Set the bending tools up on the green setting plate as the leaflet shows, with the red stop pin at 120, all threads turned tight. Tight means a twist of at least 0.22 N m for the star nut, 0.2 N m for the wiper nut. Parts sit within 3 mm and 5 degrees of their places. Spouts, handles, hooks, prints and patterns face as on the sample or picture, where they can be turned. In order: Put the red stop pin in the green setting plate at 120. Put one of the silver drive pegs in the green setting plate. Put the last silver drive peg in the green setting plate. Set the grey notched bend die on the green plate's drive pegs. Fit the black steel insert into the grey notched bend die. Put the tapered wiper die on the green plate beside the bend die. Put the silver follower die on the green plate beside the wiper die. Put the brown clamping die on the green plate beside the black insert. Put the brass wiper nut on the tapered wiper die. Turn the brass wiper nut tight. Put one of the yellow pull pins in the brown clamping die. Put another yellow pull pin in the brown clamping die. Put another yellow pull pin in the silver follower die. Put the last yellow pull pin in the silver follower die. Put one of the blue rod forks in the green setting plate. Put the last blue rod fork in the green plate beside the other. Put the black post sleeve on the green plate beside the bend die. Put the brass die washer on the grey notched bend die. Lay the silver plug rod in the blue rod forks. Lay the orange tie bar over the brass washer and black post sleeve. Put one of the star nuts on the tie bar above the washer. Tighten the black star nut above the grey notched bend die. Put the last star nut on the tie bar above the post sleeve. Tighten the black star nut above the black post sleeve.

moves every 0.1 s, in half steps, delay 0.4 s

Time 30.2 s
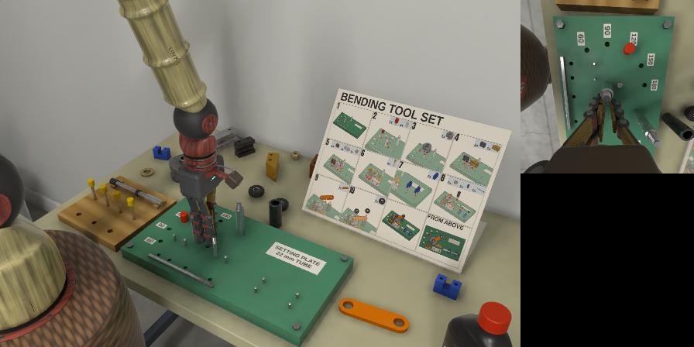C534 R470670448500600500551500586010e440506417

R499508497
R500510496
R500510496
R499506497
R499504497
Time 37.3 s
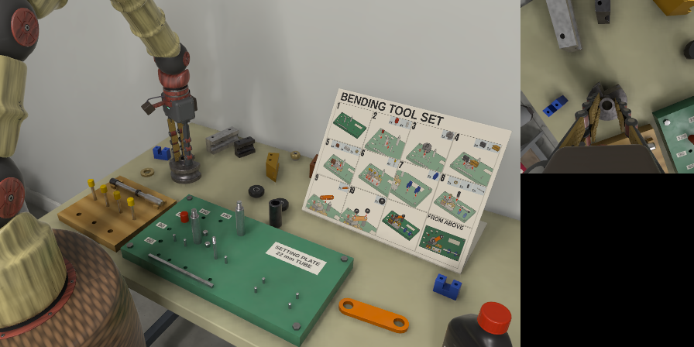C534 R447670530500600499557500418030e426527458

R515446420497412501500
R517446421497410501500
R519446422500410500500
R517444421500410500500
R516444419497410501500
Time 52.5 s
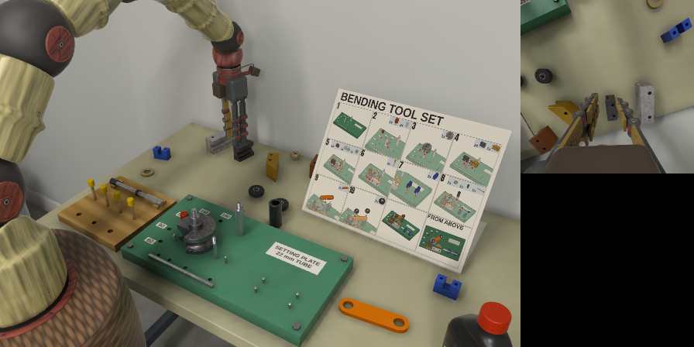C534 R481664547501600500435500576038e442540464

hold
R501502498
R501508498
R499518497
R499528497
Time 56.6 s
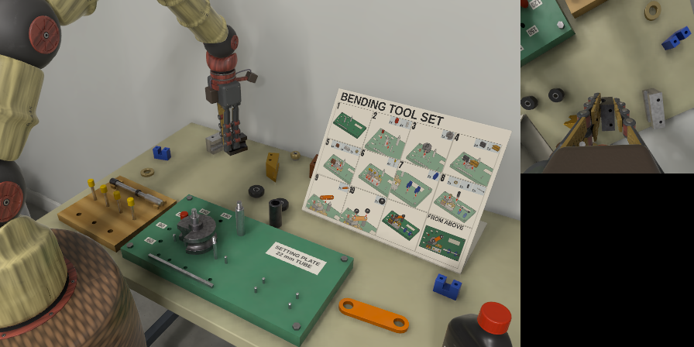C534 R476661532501600502451499587025e440530457

R466454403499538502500
R466454403500538500500
R466456403498536499500
R466462403497536501500
R466470403497538501500
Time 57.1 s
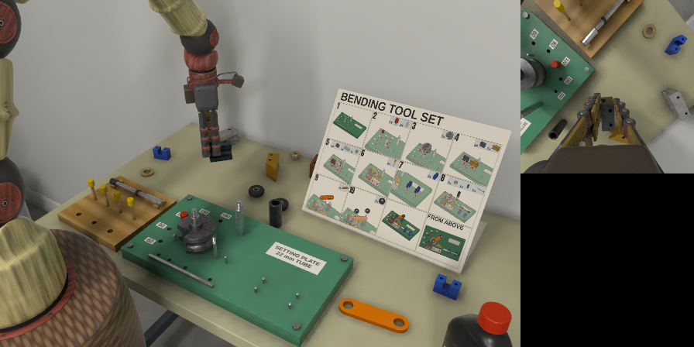C534 R467650507500600501483499599025e433511439

R466480403497538501500
R466488403497538501500
R464494402499538502500
R465498404500536500500
R470508413498534499500
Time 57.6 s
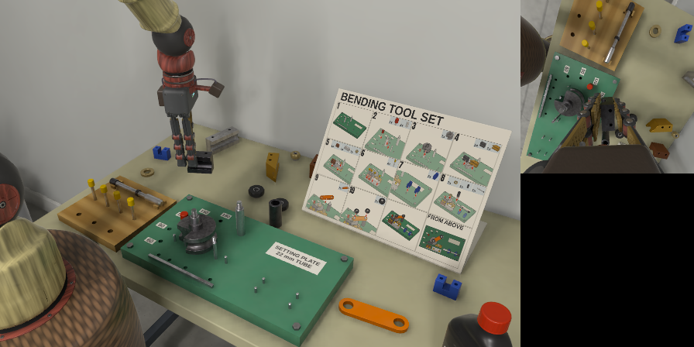C534 R457642482501600501517498598025e424498419

R475526425497528501500
R483548449497520501500
R490562470498512499500
R496568487
R498562495
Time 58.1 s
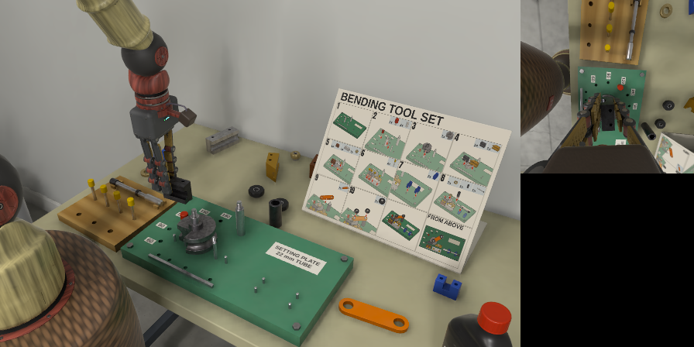C534 R448643458500600501548499588025e417492402

R500542496
R498520495
R498504495
hold
hold
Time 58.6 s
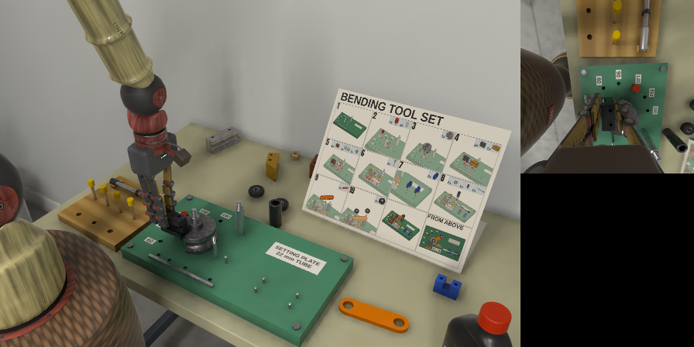C534 R446661453500600500555500584025e422498411

hold
R506496501
R508496502502502501500
R508496502
R505498498
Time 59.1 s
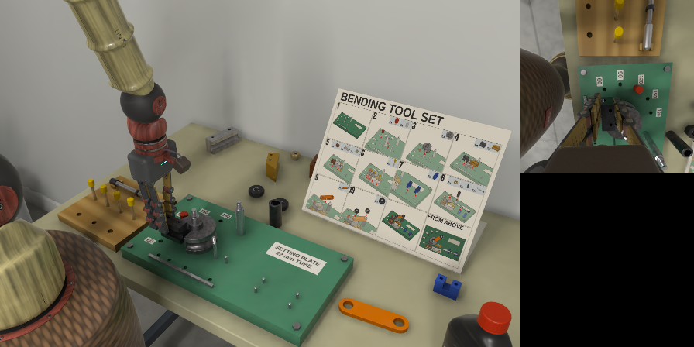C534 R446663453500600501555499584025e423500413

R503500499
R501502498
R501504498
R501504498
R501506498
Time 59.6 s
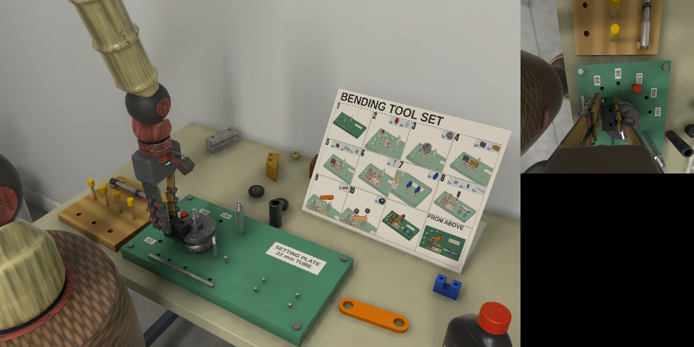C534 R448664453499600501555499583025e425501414

R501508498
R501510498
R501508498
R501504498
R501502498
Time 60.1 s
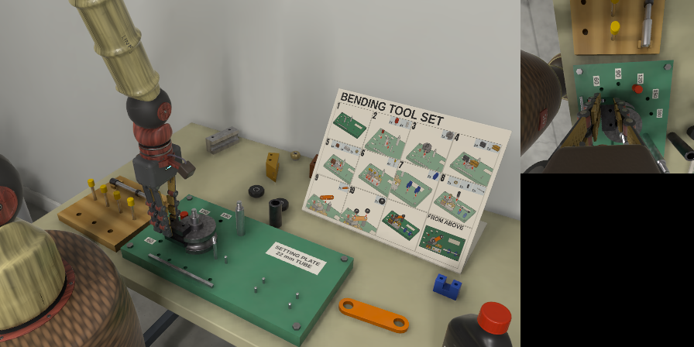C534 R448666453500600501555499583025e426502416

hold
hold
hold
R501498498502500501510
R501498498502500501505
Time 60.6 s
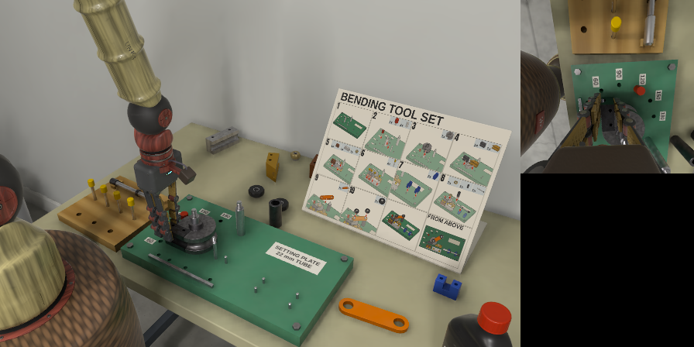C534 R448669453500600501555499583025e427504418

hold
hold
hold
hold
hold
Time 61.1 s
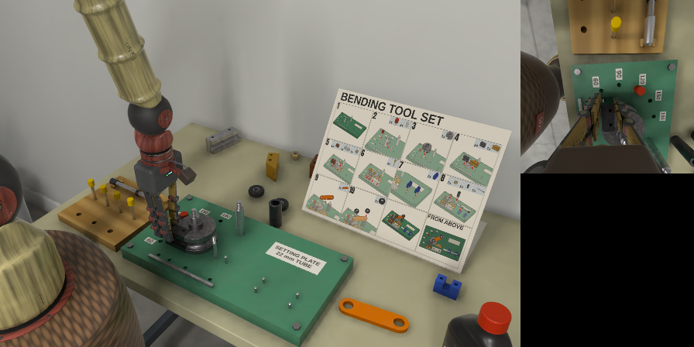C534 R448669453499600502555499583025e427504418

hold
hold
hold
R499488497
R499476497
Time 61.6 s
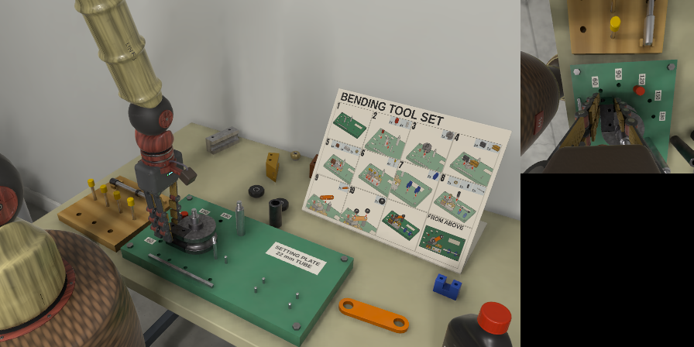C534 R448669453499600502555499583030e428504418

R501456498
R504442502500502500513
R513442515500508500500
R526452533500514500500
R543472557500522500500
R556488575500530500500
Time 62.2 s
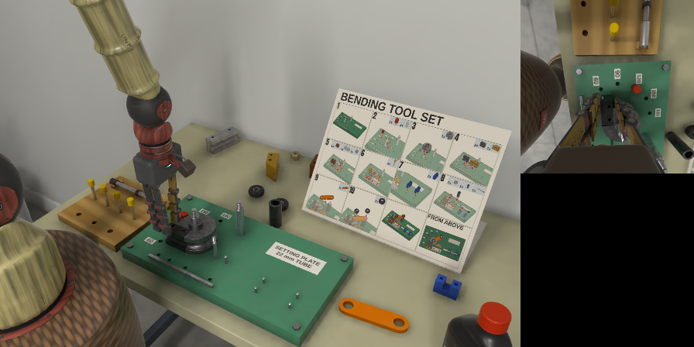C534 R448662454499600502556499583030e424499412

R564496586500536500500
R566498587500538500500
R564498586500538500500
R564498586500538500500
R566502587501538498500
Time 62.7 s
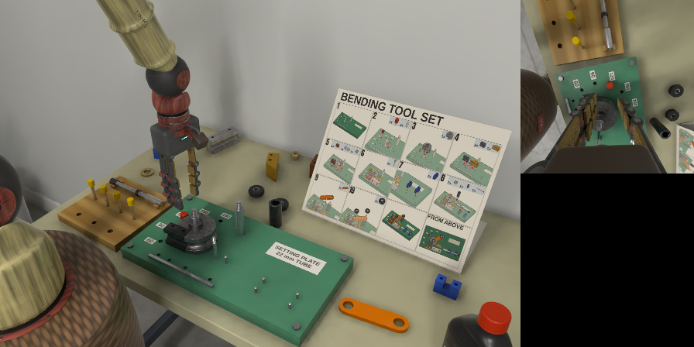C534 R458655467500600502570499571043e426499415

R566508587501538498500
R565512589503536499500
R565516589503536499500
R566518587501538498500
R566520587501538498500
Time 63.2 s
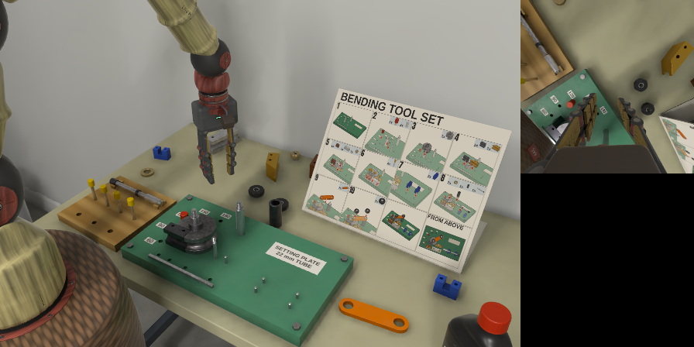C534 R478656494500600500592500539043e439511433

R566520587503536499500
R565520584503536499500
R556518575501532498500
R547514564501528498500
R530508539503518499500
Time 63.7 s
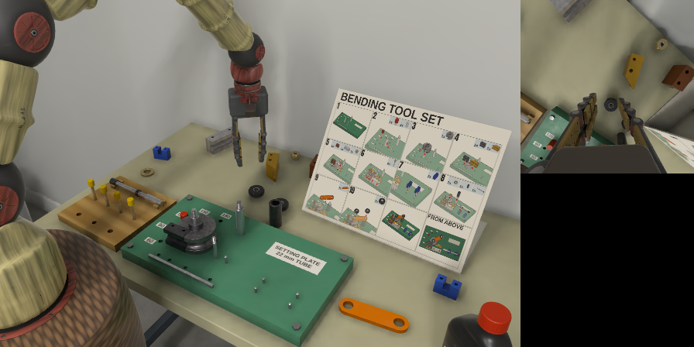C534 R496662518499600500600501506043e450528449

R515504519503508499500
hold
hold
R499496497501500498500
hold
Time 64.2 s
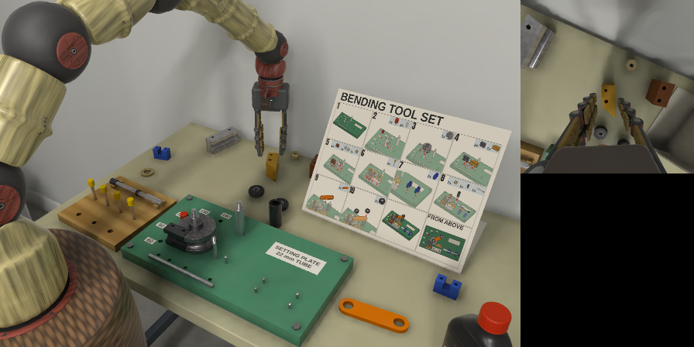C534 R507666532499600500599501485043e456542457

hold
R500502496
R500506496
R500516496
R501524498
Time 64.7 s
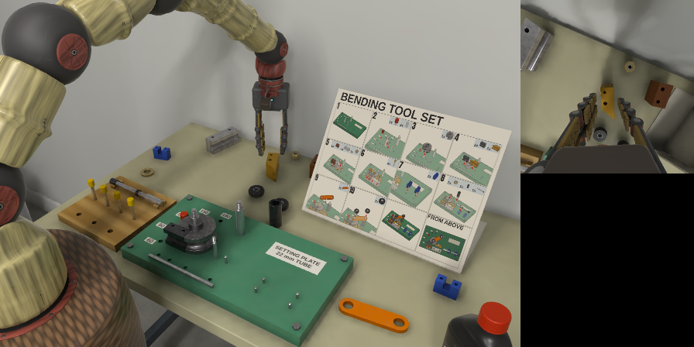C534 R507666533500600500599500484043e456542458

R499530497
R501528498502500501460
R499518497502500501460
R500510496501500498460
R499500497501500498500
